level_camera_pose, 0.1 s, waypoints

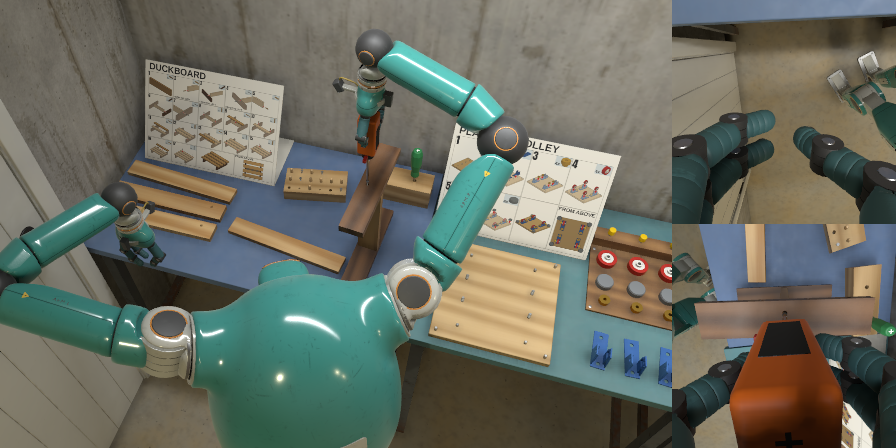R 63 1030 991, -2 100 1, 35 0 94, 35, tips 0 -25 144, 12 27 146, -12 28 146. L -453 1272 821, 0 100 2, 93 1 -37, 12, tips 0 15 145, 12 -14 147, -12 -14 147. Base. Camera 1483, -1 81 59, 100 1 0
R516758498498600501535500594035t500500500i500500500m500500500 L387818455500600502593501463012t500500500i500500500m500500500 B500500500

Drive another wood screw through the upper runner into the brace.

R516760498499600499536501593021t500536482i500469488m500470489 L387818455500600501593500463012
